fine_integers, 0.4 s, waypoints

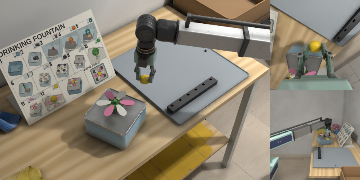R 644 -607 137, 0 0 -100, -55 84 0, 39. Base. Camera 1320 125 1109, -45 -52 -72, -76 65 0
64384,-60685,13677,8993,-30086,-22,3851,0,0,0

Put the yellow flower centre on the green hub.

75847,-58779,17401,9379,-29939,-6,2870,6,-2,0
